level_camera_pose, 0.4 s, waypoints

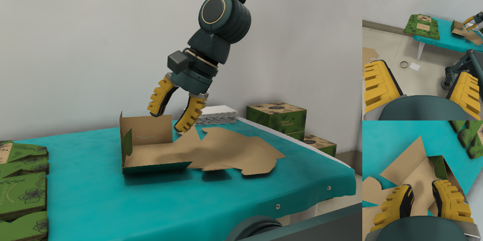R -21 149 537, -48 87 2, -83 -47 30, 34. L -139 32 -147, -34 39 85, 92 -5 39, 87. Camera 604, 0 28 96, 100 1 0
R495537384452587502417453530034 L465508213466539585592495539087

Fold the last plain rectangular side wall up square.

R497540374445579527461447575032
